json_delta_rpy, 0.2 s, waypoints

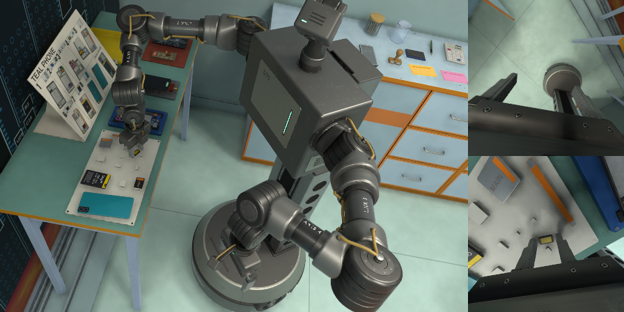R 460 -274 819, 0 0 -100, -87 -49 0, 38. L 408 335 1039, 0 0 -100, 0 -100 0, 110. Base. Camera 738 650 2011, -39 -50 -77, -88 46 15

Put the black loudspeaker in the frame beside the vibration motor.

{"right": {"position": {"x": 0.0, "y": 0.0, "z": 0.9}, "grip": 0.20}, "left": {"position": {"x": 0.0, "y": -0.2, "z": 0.0}}}
